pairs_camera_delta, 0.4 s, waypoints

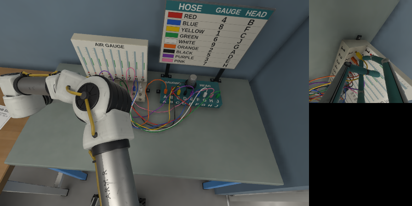R -342 -98 763, 31 -36 88, 10 -91 -40, 38, tips 0 53 154, 7 10 200, -8 8 201. Base. Camera 692, 6 -53 -84

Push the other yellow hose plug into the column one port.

position x=-2 y=+15 z=+16 rotation rx=+0.1 ry=-7.4 rz=+4.8 grip=-9 thumb thumb_x=+0 thumb_y=+0 thumb_z=+0 index index_x=-10 index_y=-6 index_z=-4 middle middle_x=+12 middle_y=-4 middle_z=-4 | base forward=+0 left=+0 turn_left=+0.0
